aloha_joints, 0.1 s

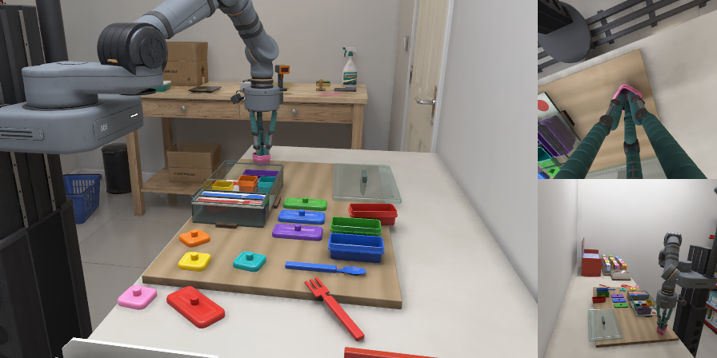R joints -7 -59 56 82 -13 49 30, 392 419 46, 0 -1 -100, -40 92 0, 17. Torso joints 863. Base. Camera 644 -830 409, -17 93 -33, 98 18 0
[-0.120, -1.035, 0.976, 1.436, -0.222, 0.856, 0.519, 0.13, 0.863, 0.000, 0.000, 0.000]

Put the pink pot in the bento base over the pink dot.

[-0.120, -1.035, 0.961, 1.441, -0.226, 0.868, 0.524, 0.13, 0.863, 0.000, 0.000, 0.000]
